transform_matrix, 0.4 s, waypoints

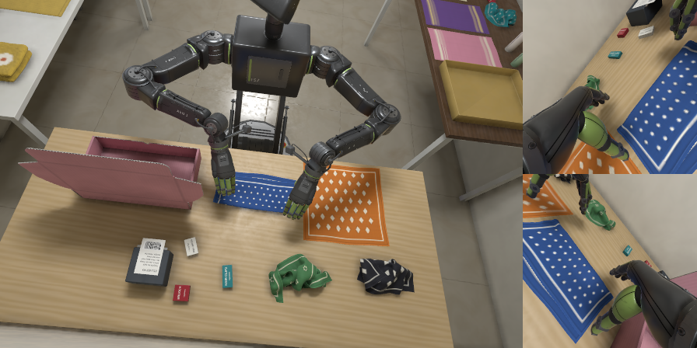R 497 -108 107, 1 -1 -100, 94 35 0, 96, tips 15 -12 123, 21 103 125, 4 106 126, -13 107 121, -28 104 102. L 558 140 106, 0 1 -100, -92 38 1, 96, tips 15 12 123, 21 -106 124, 4 -106 126, -13 -107 122, -28 -104 102. Base. Camera 931 -47 1082, -43 6 -90, -7 99 10
right matrix: -0.350 0.937 0.007 0.497 0.937 0.350 -0.010 -0.108 -0.012 0.003 -1.000 0.107; gripper: 0.096; thumb: 0.015 -0.012 0.123; index: 0.021 0.103 0.125; middle: 0.004 0.106 0.126; ring: -0.013 0.107 0.121; little: -0.028 0.104 0.102
left matrix: -0.384 -0.923 -0.002 0.558 -0.923 0.384 0.011 0.140 -0.009 0.006 -1.000 0.106; gripper: 0.096; thumb: 0.015 0.012 0.123; index: 0.021 -0.106 0.124; middle: 0.004 -0.106 0.126; ring: -0.013 -0.107 0.122; little: -0.028 -0.104 0.102
base: 0.000 0.000 0.000

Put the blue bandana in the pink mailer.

right matrix: -0.720 0.694 0.007 0.468 0.694 0.720 -0.007 -0.099 -0.010 0.000 -1.000 0.107; index: 0.021 0.106 0.124; little: -0.028 0.105 0.102
left matrix: -0.740 -0.673 0.006 0.562 -0.673 0.740 0.008 0.125 -0.009 0.002 -1.000 0.106; middle: 0.004 -0.107 0.126; little: -0.028 -0.105 0.102
